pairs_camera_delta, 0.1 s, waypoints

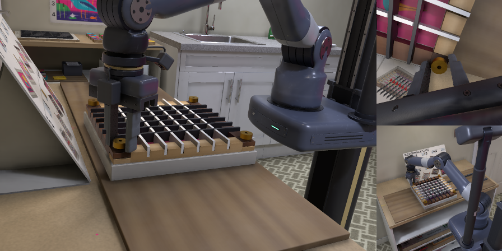R -117 27 633, -10 94 34, 85 25 -46, 33. Base. Camera 329, 9 -94 -34

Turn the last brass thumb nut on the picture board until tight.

position x=+0 y=+0 z=+1 rotation rx=+2.8 ry=-27.0 rz=-9.8 | base forward=+1 left=+0 turn_left=+0.0
